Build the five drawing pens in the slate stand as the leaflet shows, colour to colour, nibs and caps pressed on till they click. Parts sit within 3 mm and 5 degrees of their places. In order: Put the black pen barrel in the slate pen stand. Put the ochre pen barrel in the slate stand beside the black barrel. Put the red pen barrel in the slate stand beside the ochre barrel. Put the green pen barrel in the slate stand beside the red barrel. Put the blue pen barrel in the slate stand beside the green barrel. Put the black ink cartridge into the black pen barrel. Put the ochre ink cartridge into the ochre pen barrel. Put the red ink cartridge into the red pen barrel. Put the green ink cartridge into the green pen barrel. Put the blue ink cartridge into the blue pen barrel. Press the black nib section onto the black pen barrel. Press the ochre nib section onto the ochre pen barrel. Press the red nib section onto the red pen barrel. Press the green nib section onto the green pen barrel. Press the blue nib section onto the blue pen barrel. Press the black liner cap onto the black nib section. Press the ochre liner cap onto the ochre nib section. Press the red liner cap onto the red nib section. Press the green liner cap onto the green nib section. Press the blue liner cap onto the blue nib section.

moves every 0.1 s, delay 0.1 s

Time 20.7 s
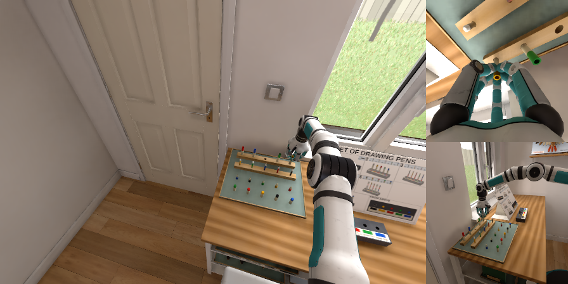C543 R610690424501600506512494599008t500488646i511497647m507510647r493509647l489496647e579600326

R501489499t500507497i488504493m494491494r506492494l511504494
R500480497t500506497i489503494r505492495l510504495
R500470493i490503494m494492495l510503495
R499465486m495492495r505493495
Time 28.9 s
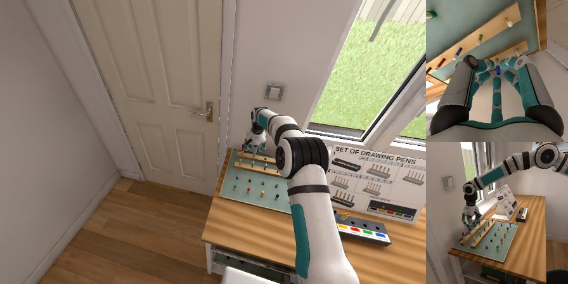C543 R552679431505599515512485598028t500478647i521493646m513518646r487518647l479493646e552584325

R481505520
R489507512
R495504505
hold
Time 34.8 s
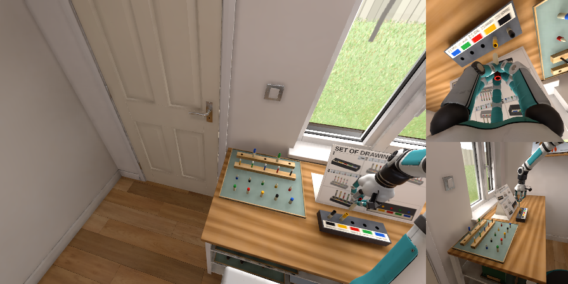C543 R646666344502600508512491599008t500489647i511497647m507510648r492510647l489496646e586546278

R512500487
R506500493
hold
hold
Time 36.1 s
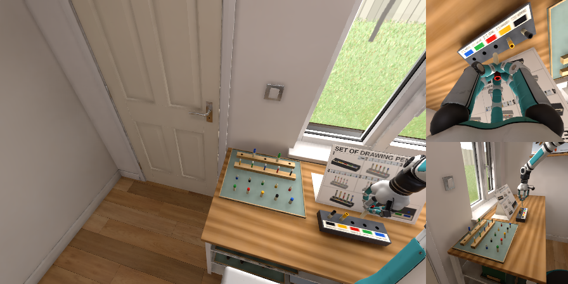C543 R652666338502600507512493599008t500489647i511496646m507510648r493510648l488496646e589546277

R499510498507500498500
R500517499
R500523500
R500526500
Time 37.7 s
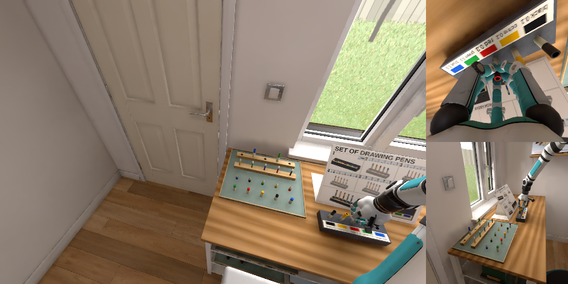C543 R652690338504599515512484598008t500489647i511496646m507510647r493510648l488496646e597554283

Rt500505498i495501497m495493495r505494496l504503498
Rt500502499i498500499m498498499r502498499l502501499
R499500499t500500499i500500499m500501500r500501500l500500499
Rt500499500i501500500l499500500
Rt500499500m500501500r500501500
R500498499t500499500i501499500m501501500r499501500l499500500
R500496499t500497500i503499500m502502500r498502500l497499500
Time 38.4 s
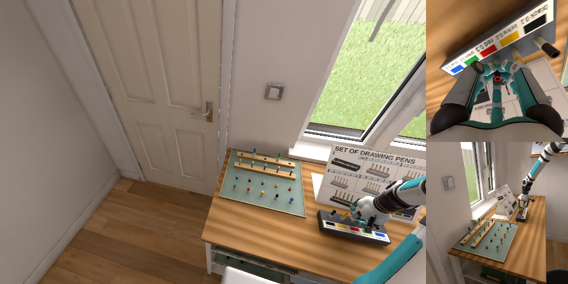C543 R652690338504599515512485598012t500487647i513496646m508512648r492512648l487496647e597554283

R500490499t500493500i506498500m504505499r496505499l493498500
R498483500t500492499i508497500m505506499r496506499l491497500
R490478502499500500500m503505499l494498500
R479477506t500497500l498499501
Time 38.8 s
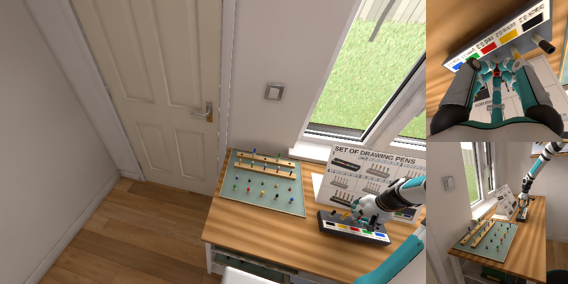C543 R651685338504599515512485598025t500480647i519494646m512516647r488516647l480494646e593551280

R466484511499500500500m501501500
R456492517499500501500
R454497523499500501500
R457499528499500501500l500500499
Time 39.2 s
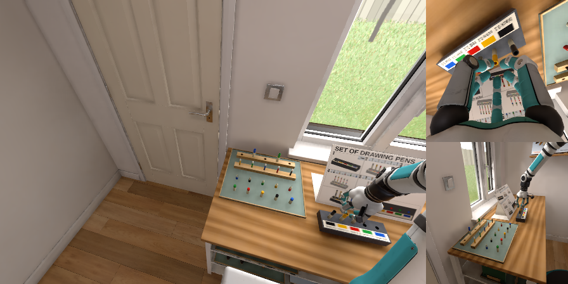C543 R636679345504599513512487598028t500478647i521493646m513518646r487518647l479493647e584546281

R459499531499500501500
R459499531
R459499531499500501500
R460499532
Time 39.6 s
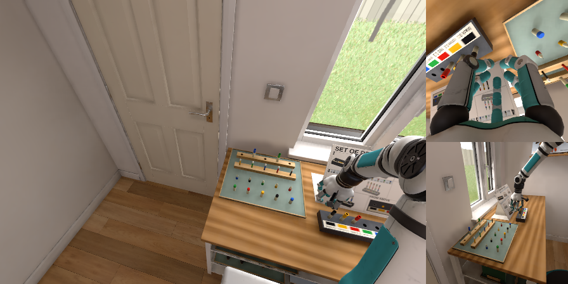C543 R617679358504599511512488599029t500478647i521493646m513518646r487518647l479493646e577547287

R463500534
R465500536500500501500
R471499541499500501500
R477499545
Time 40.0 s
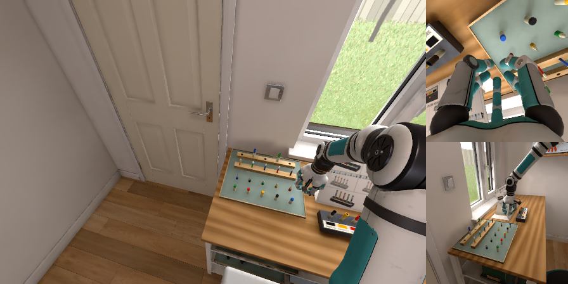C543 R601679374503599510512490599029t500478647i521493646m513518646r487518647l479493646e572551296

R482500547
R486500548500500501500
R490500549499500501500
R493500550
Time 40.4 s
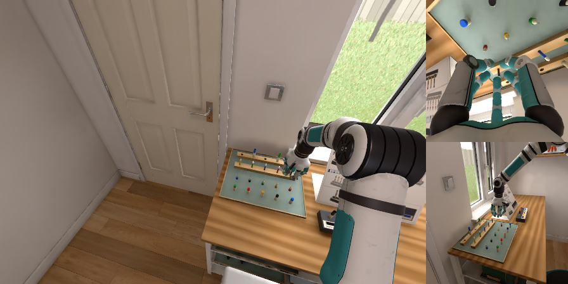C543 R594679392503600508512492599029t500478647i521493646m513518646r487518647l479493646e570559306

R497501551500500500500
R500501550500500500500
R503502545
R504503538500500500500
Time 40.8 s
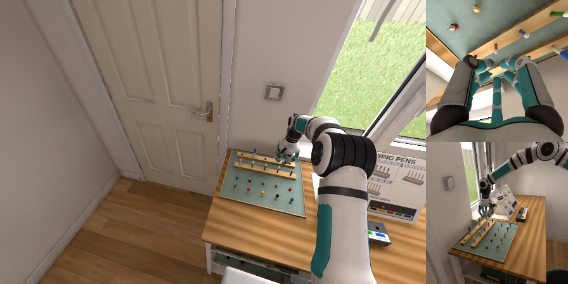C543 R592680417502600506512494599029t500478647i521493646m513518646r487518647l479493646e570582322

R504503527
R503503517
R502501507
R501500501
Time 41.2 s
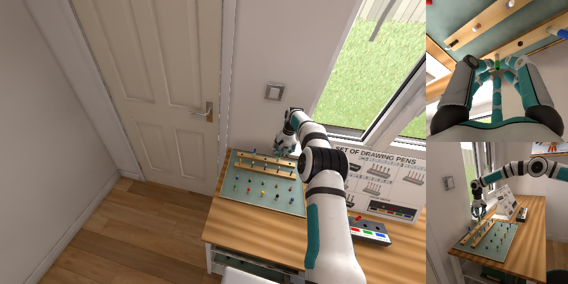C543 R593682428502600505512495599029t500478647i521493646m513518646r487518647l479493646e571595327

hold
hold
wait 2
R501498499
R502498499
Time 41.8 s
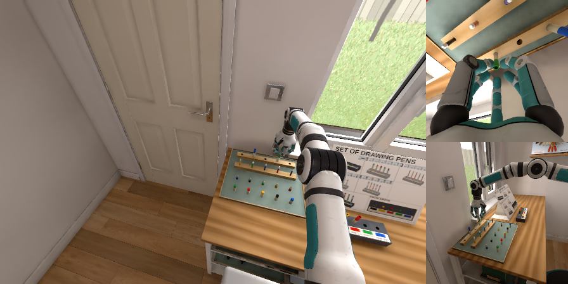C543 R593682428502600506512494599029t500478647i521493646m513518646r487518647l479493646e571595327

hold
hold
hold
R501509498t500504499i497501500m498498500r502496499l503501500
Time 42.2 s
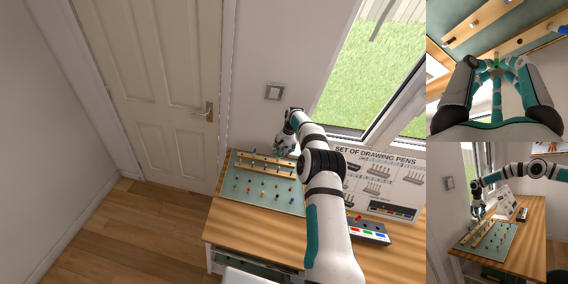C543 R593682428502600506512494599029t500478647i521493646m513518646r487518647l479493646e571595327

R501518498t500506499i496502500m497496500r503495499l504501500
R501519498t500505500r503496500l504501500
R500513498t500504500i496502500m497496500r503497500l504501500
R500506498t500504500i496501500m497496500r503496500l504502500
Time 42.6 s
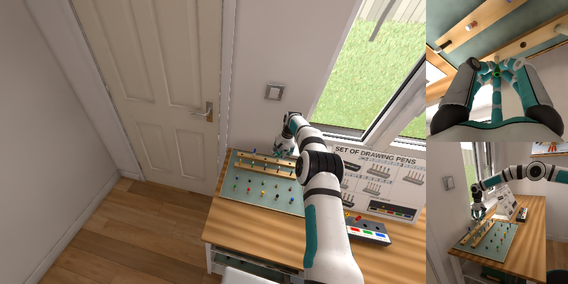C543 R593689428502600506512494599018t500484646i517495646m510514647r490514647l483494646e571599328

Rt500505500i496501500m497496500r503496500l504502500
Rt500504500i495501500m497496500r503496500l505502500
R501499499t500505500i495501500m497495500r503496500l505501500
Rt500499500i495502500m500499500r500500499l505501500
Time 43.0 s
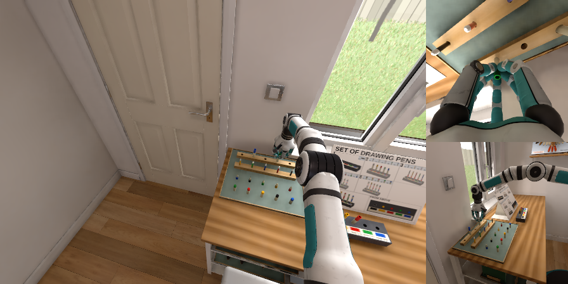C543 R593690428502600506512494599010t500488647i513496647m508511648r492511648l487496647e571599328

Rt500502499i498501499m498497498r502497498l502501499
Rt500506497i494502496m495493495r505493496l506502496
Rt500509495i490503493m492490493r508489493l511504493
Rt500510495i488504493m491488492r509488492l513504492
hold
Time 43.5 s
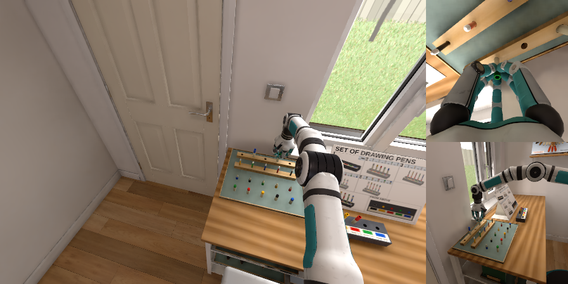C543 R593690428502600506512494599008t500488647i511496646m507510647r493510647l489496647e572599328

R500494498t500508496i490503494m492489493r507490493l510504494
R500485498m493490494r506491494l509504495
R501473495500500501500t500507496i491503495m493491494l508504495
R502464489r506492495
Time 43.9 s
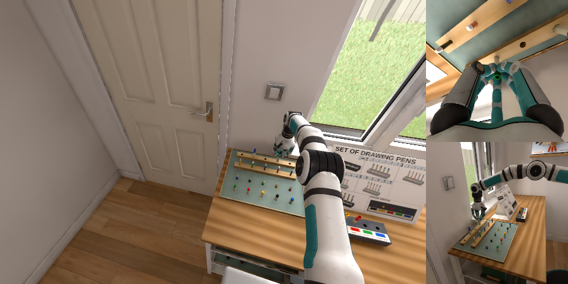C543 R593686428502600506512494599008t500488647i512496646m507510647r493509647l489496647e571597328

R504464478i492502495m494491494
R507470465r505492495l507504495
R510476456499500500500l507504496
R513482451t500506497i492502496m494492495
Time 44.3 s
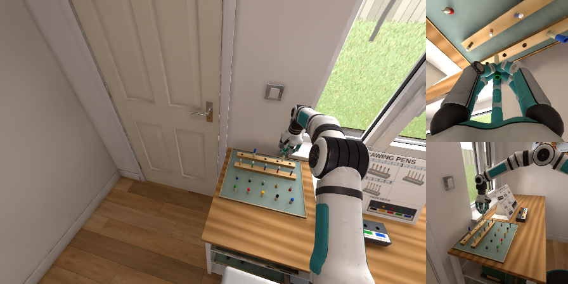C543 R596671414502600506512494599008t500488647i512496646m508510647r493510647l489496646e572574317

R515487449
R518490448i493502496r505493495
R521492449
R524495450
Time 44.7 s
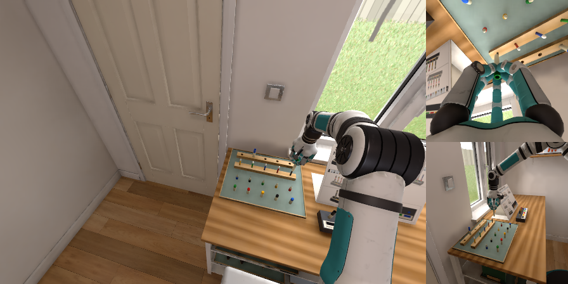C543 R603667395502600506512494599008t500488647i512496646m508510647r493509647l489496647e573560306

R526497451498500500500
R529497452
R532498455
R537499460
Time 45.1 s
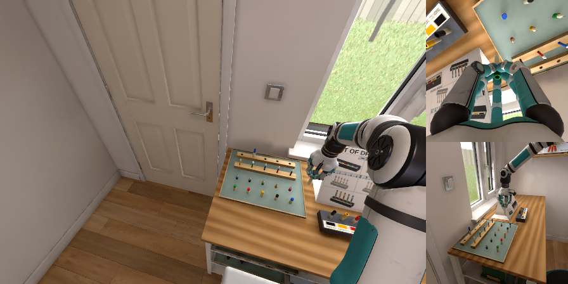C543 R617666372501600505512495599008t500488647i512496646m508510647r493510647l489496647e577550292

R541499464499500501500
R543499465
R543499464
R542499464
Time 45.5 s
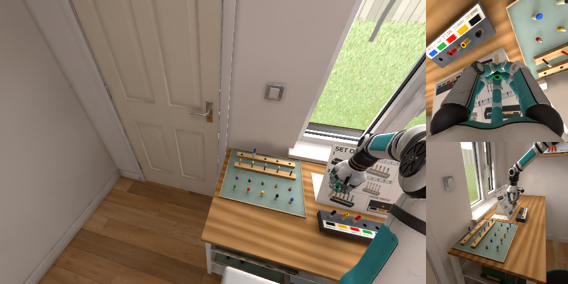C543 R635666357500600504512496599008t500488647i512496646m508510647r493510647l489496647e584548285

R542499465499500499500
R542499465
R540500467499500500500
R535500472
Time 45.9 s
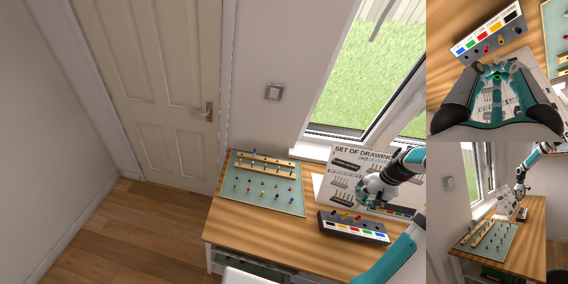C543 R654666342500600503512497599008t500488647i512496646m508510647r493510647l489496647e591549281

R529499479
R521499486
R513499492
R505499496
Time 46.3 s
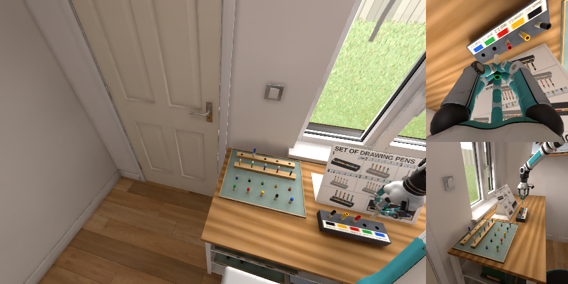C543 R664666336500600503512497599008t500488647i512496646m508510647r493510647l489496647e595551279

R501499499
hold
hold
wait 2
R498499499
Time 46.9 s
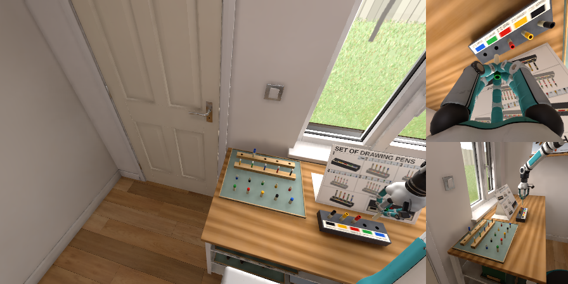C543 R664666336500600503512497599008t500488647i512496646m508510647r493510647l489496647e596551279

hold
hold
hold
R500509500
R501519501t500507496r505494496l507505496
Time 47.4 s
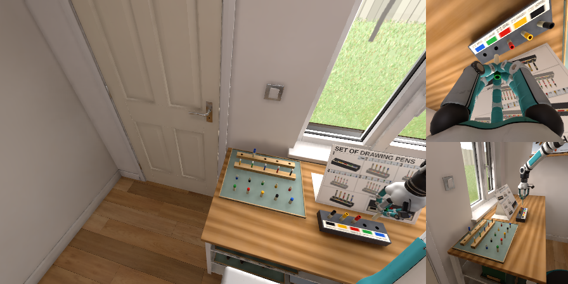C543 R664667336501600503512497599008t500488647i512496646m508510647r493510647l489496647e596552279

R501526501
R501526500
R500523499
R499518499
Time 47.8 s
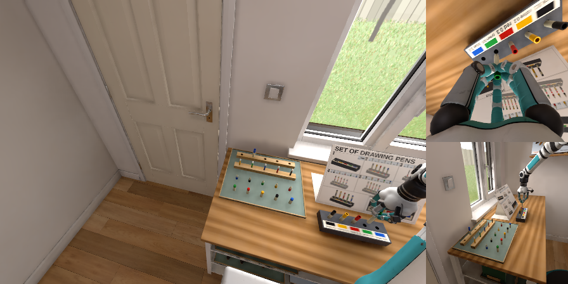C543 R664678336500600502512498599008t500488647i512496646m508510648r493510647l489497647e600556283

R499515499
R499514498
R499513498
R498512498
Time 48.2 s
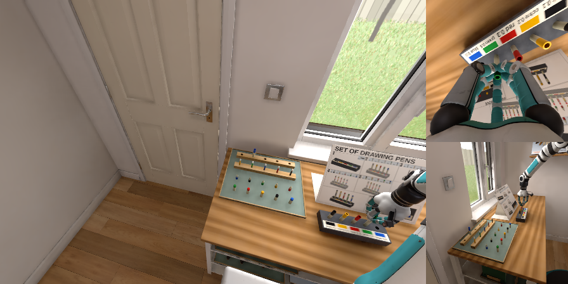C543 R665685336500600503512497599008t500488647i512496646m508510648r493510647l489497647e602559284

R498510499
R499508499m493492494r504493496l507503495
hold
hold
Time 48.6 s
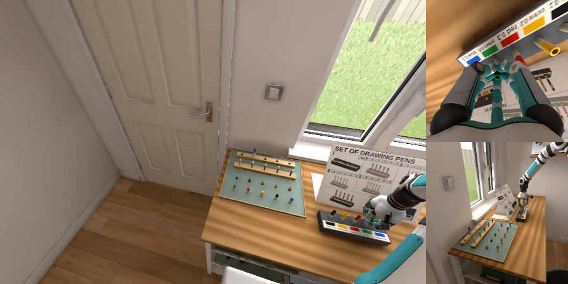C543 R664689336501600503512497599008t500489647i512496646m507510647r493510647l489497647e603560285

hold
Rt500505497i495501498m495494496r503495497l505502497
R499500499t500502499i498500499m498498499r501498499l502501499
Rt500499500i501500500m500501500r500501500l499500500
R499500499
R499499499t500499500i501500500m500501500r500501500l499500500
R499497499t500499500m501501500r499501500
R499490499t500497500i503499500m502502500r498502500l497499500
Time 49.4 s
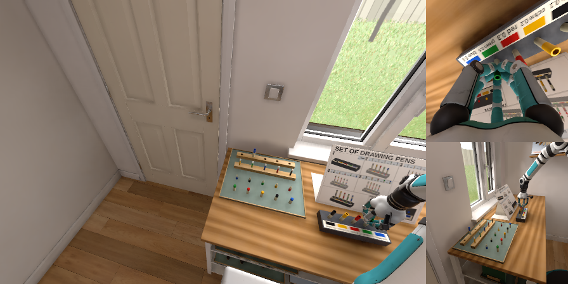C543 R664689336500600503512497599012t500487647i513496647m508512648r492512648l487496647e603560285

R497483499t500494500i506498500m504505499r496505499l494498500
R487478502t500492500i508497500m504506499r495506499l492497500
R475478505i505498500l494498500
R463482509i503499500m502502500
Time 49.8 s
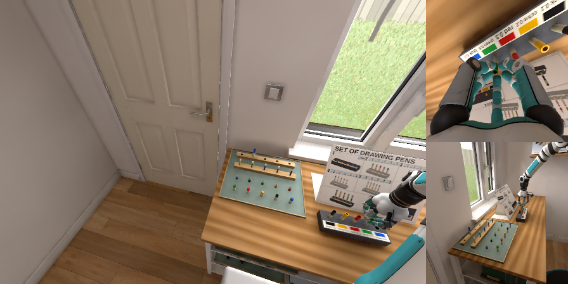C543 R662683336500600503512497599022t500481647i518494646m511516647r489515646l482494646e600557284

R454489512501500500500
R450494515
R451496517
R454498522501500500500
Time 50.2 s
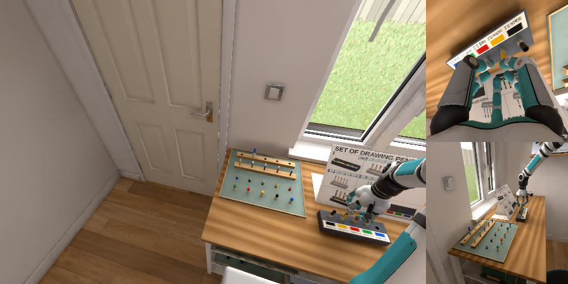C543 R643678341501600504512496599028t500478647i521493646m513518647r487518646l479493646e589549283

R457499527
R457500529
R458499530
R458499530501500500500
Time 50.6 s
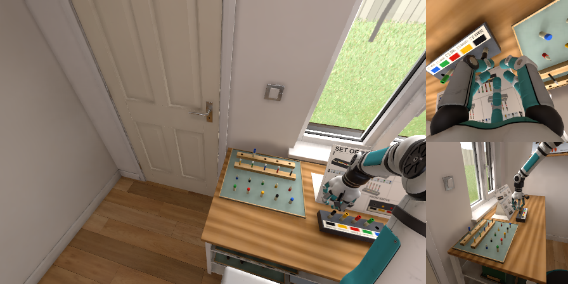C543 R623678352502600504512496599028t500478647i521493646m513518647r487518646l479493646e581548286

R458499529
R458499529
R459499529501500501500
R459499529
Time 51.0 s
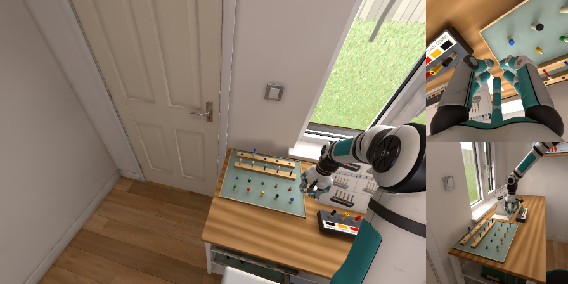C543 R605678366502600504512495599028t500478647i521493646m513518647r487518646l479493646e573548292

R459499530502500500500
R462499533
R465499536
R469500539
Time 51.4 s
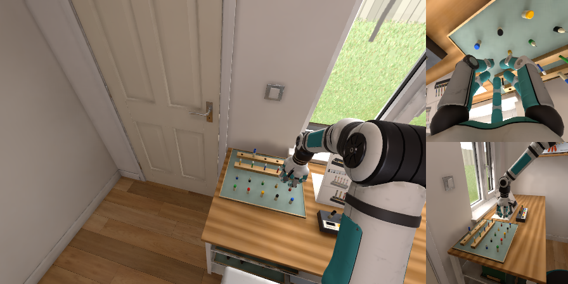C543 R585678382502600506513494599028t500478647i521493646m513518647r487518646l479493646e565553300

R473500542
R475500544
R477500544502500500500
R479500545
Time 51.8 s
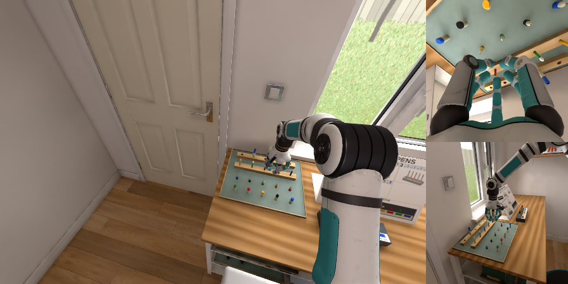C543 R573678398502600506513494599028t500478647i521493646m513518647r487518646l479493646e562561309

R481501546
R482502547
R484502546
R488503541502499500500
